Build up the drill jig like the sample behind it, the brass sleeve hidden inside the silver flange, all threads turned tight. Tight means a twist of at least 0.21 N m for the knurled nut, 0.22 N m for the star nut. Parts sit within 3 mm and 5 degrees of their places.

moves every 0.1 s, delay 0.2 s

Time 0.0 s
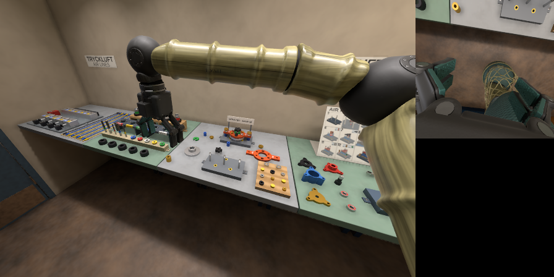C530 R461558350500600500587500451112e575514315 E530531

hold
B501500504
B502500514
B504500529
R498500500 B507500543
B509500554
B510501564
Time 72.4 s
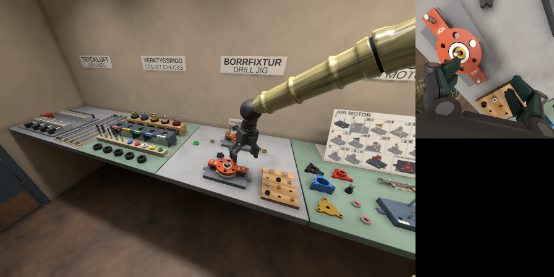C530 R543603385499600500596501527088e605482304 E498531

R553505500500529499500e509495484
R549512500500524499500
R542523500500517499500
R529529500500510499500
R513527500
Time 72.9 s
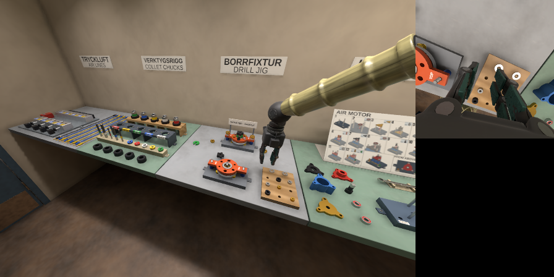C530 R573608385499600500596501472037e612481296 E498531

R502518500
R498508499e501504505
Re503502501
hold
hold
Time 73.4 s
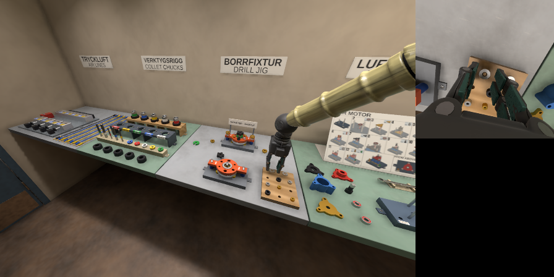C530 R579618385500600500594500466037e613483300 E498531

R500506500
R501512500500500500492
R501511500
hold
R499500500
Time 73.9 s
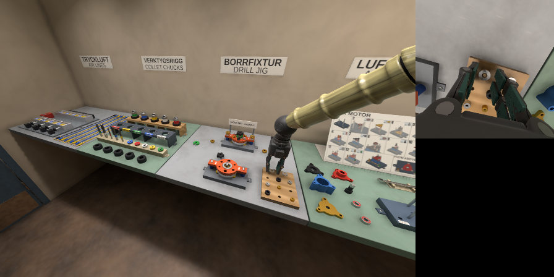C530 R579620385500600500594500466033e613484301 E498531

R499499500500500500489
hold
hold
hold
hold
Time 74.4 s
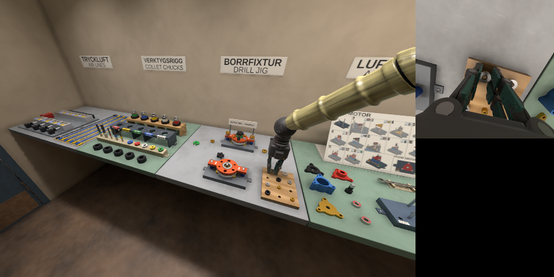C530 R579622385500600500594500466022e613484302 E498531

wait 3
R499490500
R496479500
R482473501
R466474503e482488498
R454480505e475490505
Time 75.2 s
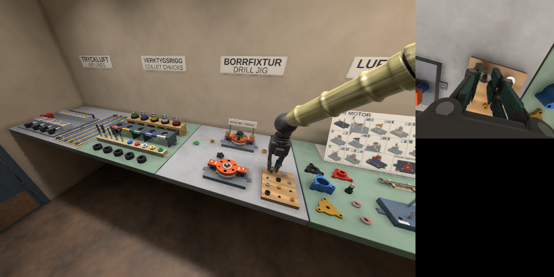C530 R577616385500600500594500466021e612483300 E498531

R450487505e471492510
R449491505e470493512
R448491505e470494512
R447491505e469495512
R447491504e468496511
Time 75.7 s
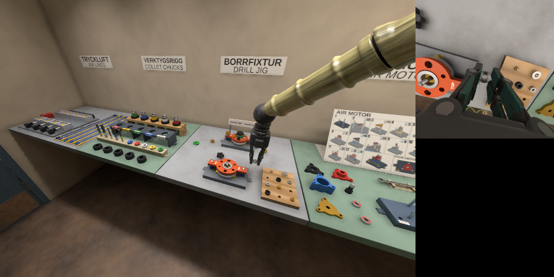C530 R552607388501600500594499466021e598477302 E498531

R448491504e468497511
R449491505e468498510
R448491505e468499510
R448493505e468500510
R449497505e467502512
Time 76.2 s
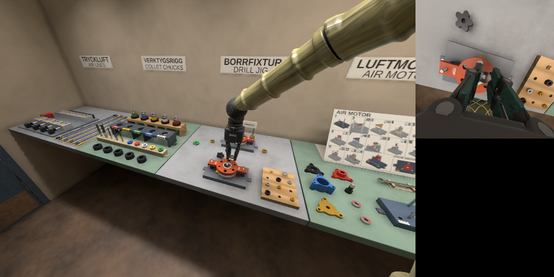C530 R524602390501600500594499466021e580475308 E498531

R454503505e469504512
R470511503e478506512
R488516501e489506510
R498512500e498504506
hold
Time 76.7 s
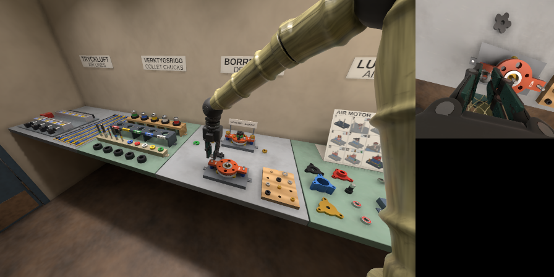C530 R503604392501600500594499466021e563477314 E498531

R500500499
hold
hold
hold
R500503500
R500506500
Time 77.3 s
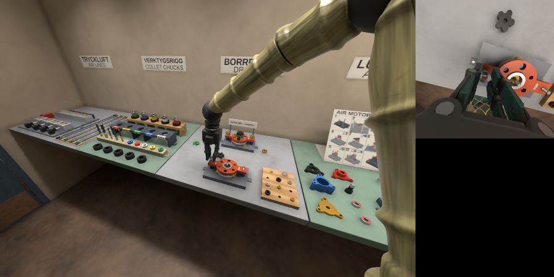C530 R502606392500600500594500466021e562478316 E498531

R500509500
R500509500
R500510500
R500510500
hold
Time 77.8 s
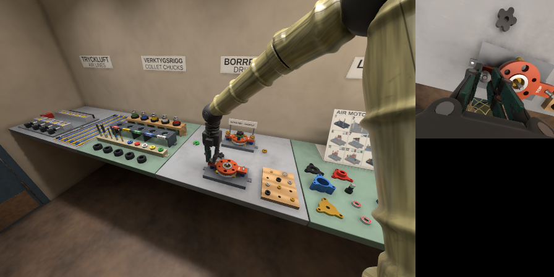C530 R502610392500600500594500466021e561479318 E498531

R500502500
hold
hold
R500501500500500500510
R500501500500500500506
hold
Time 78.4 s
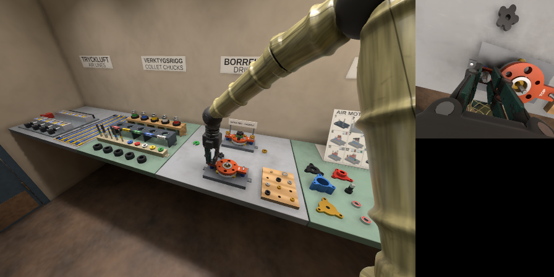C530 R503612392500600500594500466022e561479319 E498531

hold
R499495500
R500485500
R510476498
R527474496e528490483
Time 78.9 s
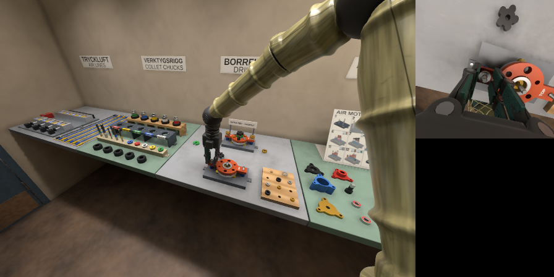C530 R502612392500600500594500466028e560479318 E498531

R542482494e537492482
R551494493e538495484
R553503492500500500510e537498486
R553504493e537499486
R554504493e536501486
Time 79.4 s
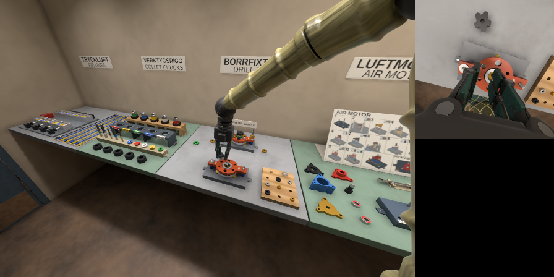C530 R518602390500600500594500466028e575475310 E498531

R555505492e535502485
R554505492e534503484
R554504492e534504484
R554504493e533504483
R554504492e532506483
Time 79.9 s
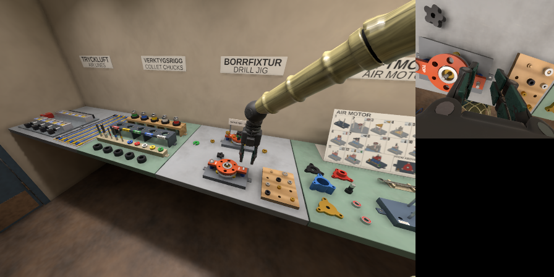C530 R548605386499600500594501466038e595476302 E498531

R554504493e532507482
R554504493e531508482
R552508493e529509485
R548515493e526511490
R536521495
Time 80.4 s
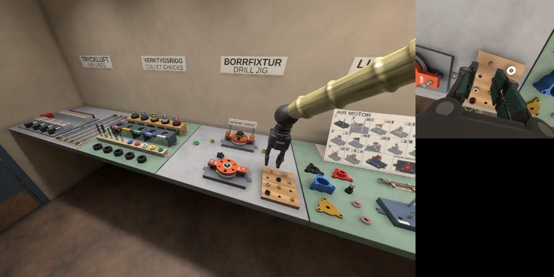C530 R577607382499600500594501466038e614479292 E498531

R519523498
R505518500
hold
hold
hold
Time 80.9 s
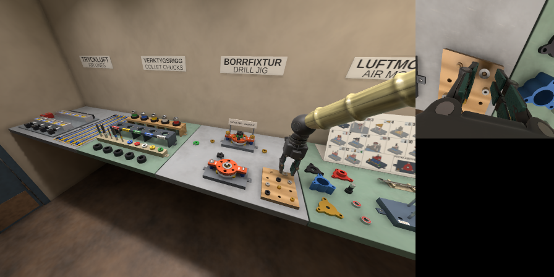C530 R593618380499600500594501466038e622484291 E498531

hold
R499506500
R499511499500500500492
R500509500
R500504500
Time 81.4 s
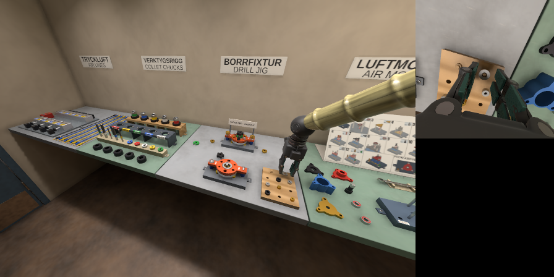C530 R593619380500600500594500466038e622484292 E498531

hold
R499500499500500500489
hold
hold
hold
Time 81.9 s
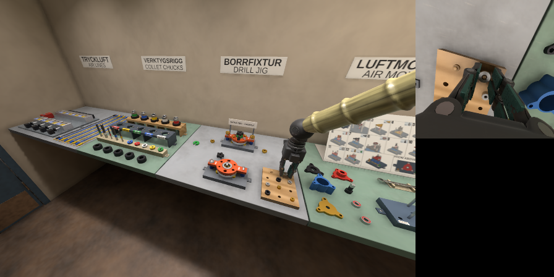C530 R593621380500600500594500466022e622485294 E498531

R499500500500500500496
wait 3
R494492500e499498497
R485484500e495494495
R467479499e484488499
R453480498e474485504
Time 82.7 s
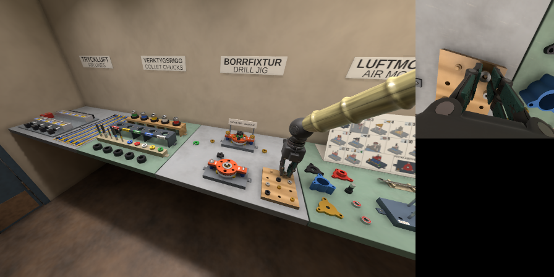C530 R590618380500600500594500466022e620484292 E498531

R446482498e470485506
R446484499e470487507
R446484499e470488507
R445484499e470489507
R445485498e470491507
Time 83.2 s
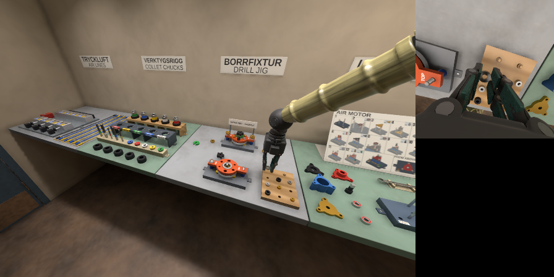C530 R566610379501600500594500466021e608477295 E498531

R449488498e471493507
R463498499e478497509
R478507500e486501511
R491508500e495502507
Re500502502
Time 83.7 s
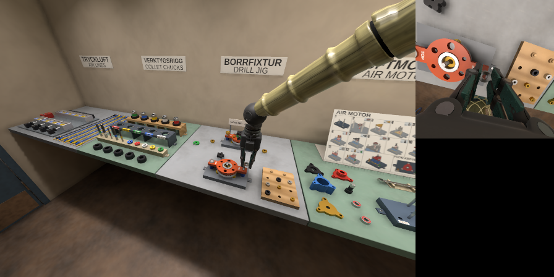C530 R542605378501600500594500466021e592472298 E498531

hold
hold
R499503500
R499506500
R499509500
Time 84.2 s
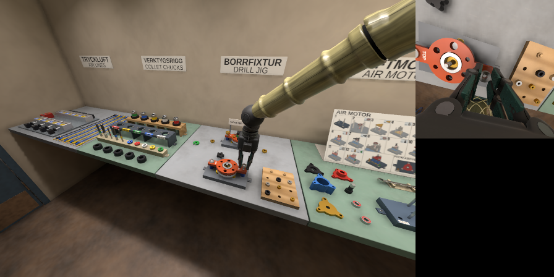C530 R540607378500600500594500466021e590473300 E498531

R500510500
R500511500
R499509500
R499505500
hold
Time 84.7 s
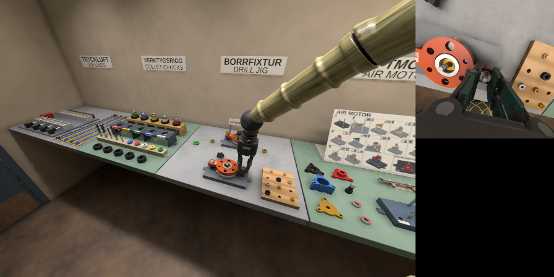C530 R540612378500600500594500466022e589474303 E498531

hold
R500502500500500500510
R500502500500500500507
hold
hold
R500496500
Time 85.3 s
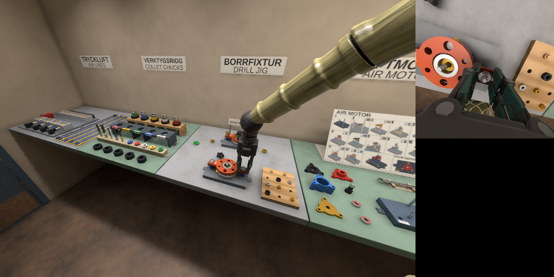C530 R540612378500600500594500466031e588474303 E498531

R500487500
R495480509e502498497
R488480525e497504509
R483490540e488511523
R481501547e482517532
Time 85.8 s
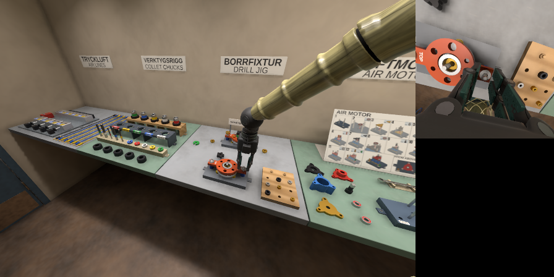C530 R539607380500600501594500466029e589473302 E498531

R480507547500500500512e480520536
R480508547e479522536
R480508547e479523534
R479509548e479525533
R479509548e478527533
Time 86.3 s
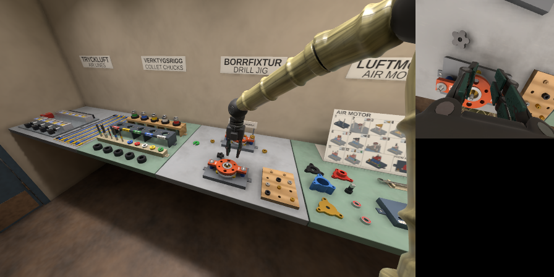C530 R529607403500600499594500466041e580482318 E498531

R480509548e477529532
R480509548e477530531
R479509547e476532530
R479509548e475535529
R479509548e474538528
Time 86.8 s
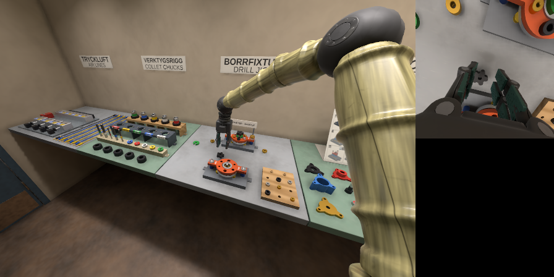C530 R518611429500600499594500466041e568497335 E498531

R480509547e473540527
R481510546e472543526
R484511539e475540522
R489513526e482530515
R494510513e491517508
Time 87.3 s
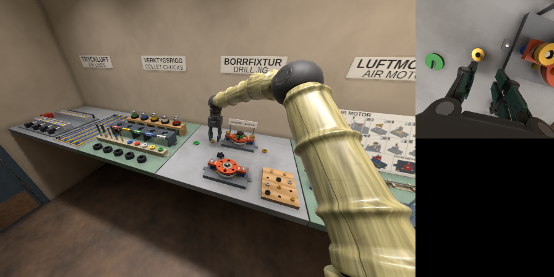C530 R508616454500600499594500466041e554519351 E498531

R498504504
hold
hold
R502505501
R503509503
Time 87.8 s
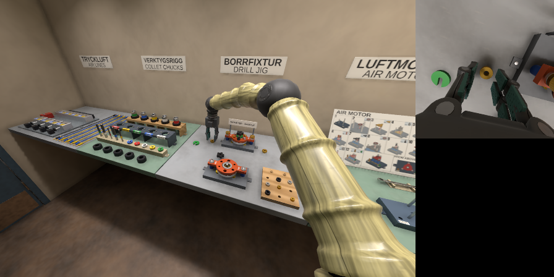C530 R504620461500600500594500466041e549528355 E498531

R502511502
R501509501500500500492
R500506500
R500504500
hold
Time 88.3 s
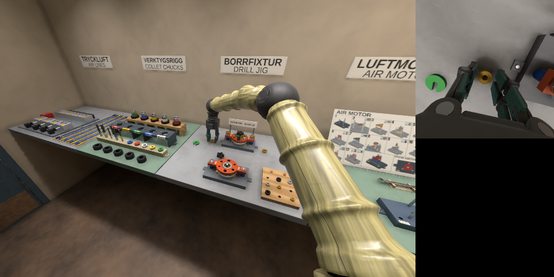C530 R505624462500600500594500466041e549530356 E498531

hold
hold
R500500500500500500490
hold
hold
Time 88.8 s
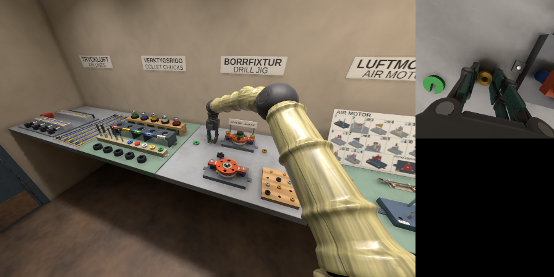C530 R505625462500600500594500466033e549530356 E498531

hold
R500500499500500500494
hold
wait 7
R499493495500495500500
R499485489500488500500
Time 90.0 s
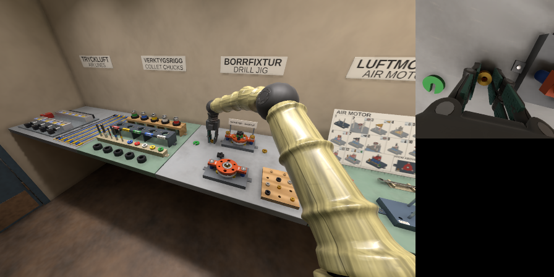C530 R505625462500600500594500466027e549530356 E498531

R499482480500475500500
R499485473500463500500
R499489472500457500500e527481490
R499490474499456500500e528487492
R499492476499456500500e526491494
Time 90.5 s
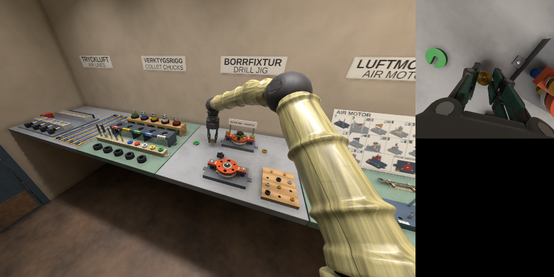C530 R505620454500600501600500501027e555521352 E498531

R498492477499456500500e525493494
R498493478499456500500
R499493479499456500500
R499494479499456501500
R498493479500456501500e525501496
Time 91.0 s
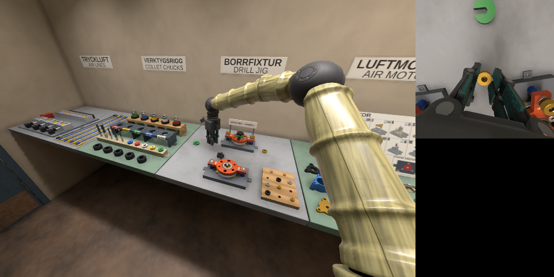C530 R505615441500600500567499574027e568516348 E498531

R499493480500456500500e524503496
R499493480499456500500e522504497
R499494480499456500500e521504497
R499494481500456500500e520504497
R499494480499456500500e519505497
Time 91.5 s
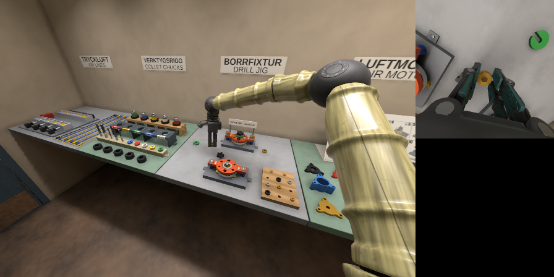C530 R504612430500600500491500600027e581516346 E498531

R498493480499456500500e519506497
R498494480499456501500
R499494479499456500500
R499493479500456500500e518506497
R498493479500456500500e518508497
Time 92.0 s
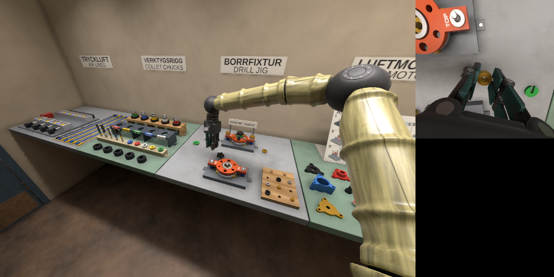C530 R503609419500600500421500561027e591518344 E498531

R499493478499456500500e517507497
R499493477499456500500e516507497
R499492476499456500500
R498492475499456500500
R498492473499456500500e516507496
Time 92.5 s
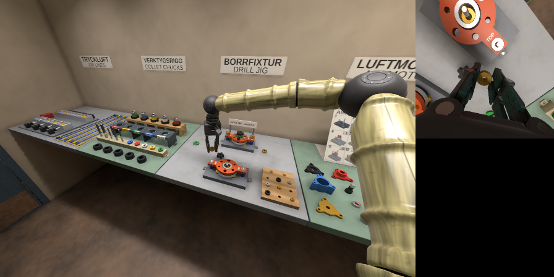C530 R503605408500600500401500484027e601522342 E498531

R498495470499459500500
R499502475499472501500
R499508484500486500500
R499508492500495500500
hold
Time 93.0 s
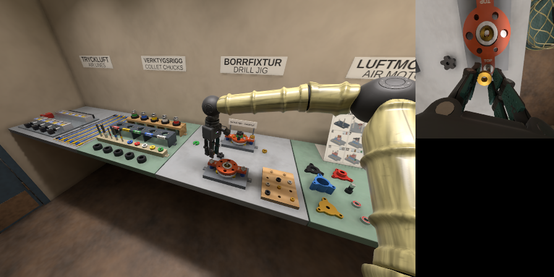C530 R503603394500600500437500422027e608524340 E498531

hold
hold
R500503500
R501506500
R501508500
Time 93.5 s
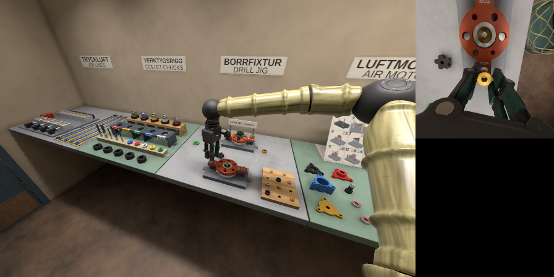C530 R502605392500600500441500420027e609525340 E498531

R500508500
hold
hold
R500501500500514500500e499499500
R500501500500530500500
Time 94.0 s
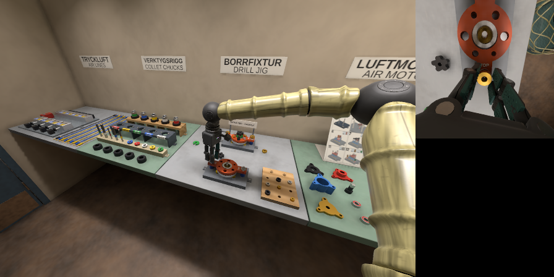C530 R503608392500600500440500420027e609526341 E498531

R500501500500543500500e494488497
R500501501500551499500
R500501501500554499500e490482495
R500501501500554499500
R501501501500554500500e489481493
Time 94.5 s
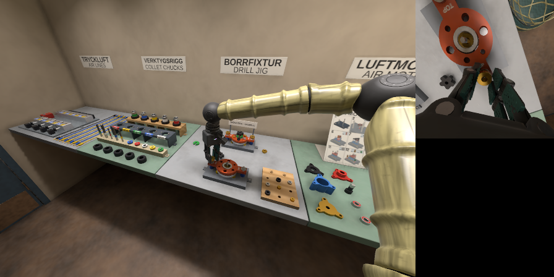C530 R503608392500600500406500465027e607521339 E498531

R501501500500554499500
R501501500500555499500e486478492
R501501500500556499500
R501501500500556499500e483477491
R501501500500557498500
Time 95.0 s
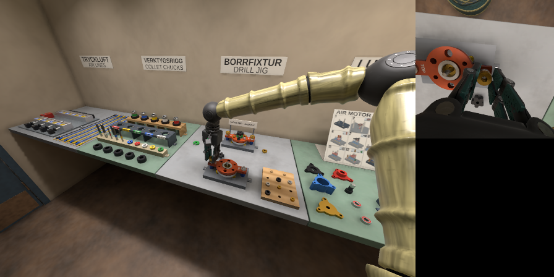C530 R503608392499600500421499561027e601511335 E498531

R501501500500557498500e478475489
R502501499500558499500
R502501499500559499500
R502501499499560499500e468472486
R501501499499560499500
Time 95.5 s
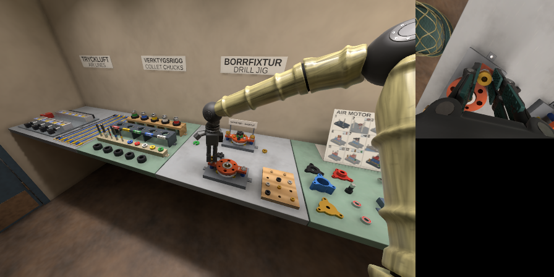C530 R502608392499600500514500599027e591497329 E498531

R501501500500560499500e463474485
R501501500500560498500
R501501500500559498500e457477483
R501501500500559498500
R501501500500560499500
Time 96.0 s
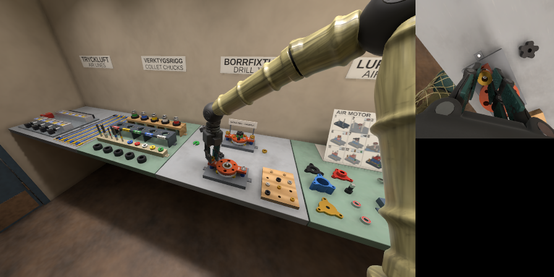C530 R503608392499600500595501531026e573484321 E498531

R501500500500560499500e451483482
R501500500500560498500
R501500500500559498500e448489482
R501500500500559498500
R501500500500560498500
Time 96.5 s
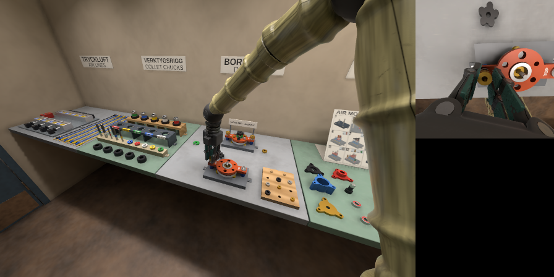C530 R502608392499600500571501429026e549474312 E498531

R501500500500560499500e447499483
R501500500500556499500e456502487
R501500500500548499500e472502492
R501500500500536499500
R501500500500518499500
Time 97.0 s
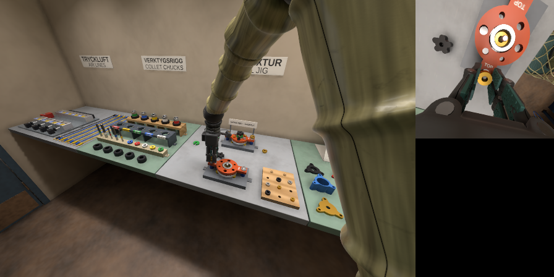C530 R503609392499600500470500405026e524472304 E498531

R501500500500505499500
hold
hold
R501500500500500499511
hold
